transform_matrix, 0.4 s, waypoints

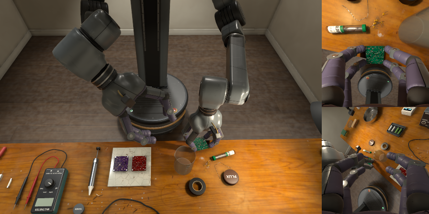R 837 32 1019, 19 64 -74, 58 -69 -44, 59, tips 22 -39 175, 22 39 176, -22 39 176, -22 -39 176. L 760 199 782, 11 1 -99, 22 -97 1, 49, tips 22 32 177, 22 -36 176, -22 -35 176, -22 33 176. Camera 1146 29 1473, -63 2 -77, 2 100 1
right matrix: 0.794 0.576 0.194 0.837 0.343 -0.689 0.639 0.032 0.502 -0.441 -0.744 1.019; gripper: 0.059; thumb: 0.022 -0.039 0.175; index: 0.022 0.039 0.176; middle: -0.022 0.039 0.176; ring: -0.022 -0.039 0.176
left matrix: 0.968 0.224 0.112 0.760 0.224 -0.975 0.011 0.199 0.111 0.014 -0.994 0.782; gripper: 0.049; thumb: 0.022 0.032 0.177; index: 0.022 -0.036 0.176; middle: -0.022 -0.035 0.176; ring: -0.022 0.033 0.176

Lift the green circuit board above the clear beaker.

right matrix: 0.794 0.576 0.194 0.837 0.343 -0.689 0.639 0.033 0.502 -0.441 -0.745 1.019; gripper: 0.060; thumb: 0.022 -0.040 0.176; index: 0.022 0.040 0.176; middle: -0.022 0.040 0.176; ring: -0.022 -0.040 0.176
left matrix: 0.968 0.224 0.111 0.760 0.224 -0.974 0.011 0.200 0.111 0.014 -0.994 0.781; gripper: 0.017; thumb: 0.022 0.020 0.172; index: 0.022 -0.018 0.171; middle: -0.022 -0.017 0.171; ring: -0.022 0.018 0.171
